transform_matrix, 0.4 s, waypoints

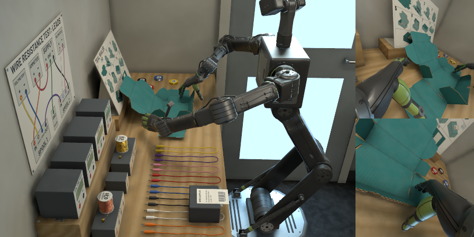R 422 -234 39, -8 -6 -99, 95 -29 -6, 96, tips 15 -12 123, 21 106 124, 4 106 125, -12 107 122, -28 104 102. L 561 77 74, -34 -75 -57, -90 44 -5, 96, tips 15 36 106, 21 -130 107, 4 -130 108, -13 -131 105, -30 -123 86. Base. Camera 449 1630 1051, 2 -85 -53, -100 -2 0
right matrix: 0.288 0.954 -0.079 0.422 0.954 -0.293 -0.064 -0.234 -0.084 -0.057 -0.995 0.039; gripper: 0.096; thumb: 0.015 -0.012 0.123; index: 0.021 0.106 0.124; middle: 0.004 0.106 0.125; ring: -0.012 0.107 0.122; little: -0.028 0.104 0.102
left matrix: -0.286 -0.897 -0.336 0.561 -0.499 0.439 -0.748 0.077 0.818 -0.046 -0.573 0.074; gripper: 0.096; thumb: 0.015 0.036 0.106; index: 0.021 -0.130 0.107; middle: 0.004 -0.130 0.108; ring: -0.013 -0.131 0.105; little: -0.030 -0.123 0.086
base: 0.000 0.000 0.000

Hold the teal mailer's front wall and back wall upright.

right matrix: 0.246 0.967 -0.061 0.421 0.967 -0.250 -0.052 -0.223 -0.066 -0.046 -0.997 0.039; index: 0.021 0.107 0.124; ring: -0.013 0.108 0.122; little: -0.028 0.105 0.102
left matrix: -0.283 -0.901 -0.328 0.562 -0.501 0.430 -0.751 0.067 0.818 -0.048 -0.574 0.062; ring: -0.012 -0.130 0.104; little: -0.031 -0.125 0.083
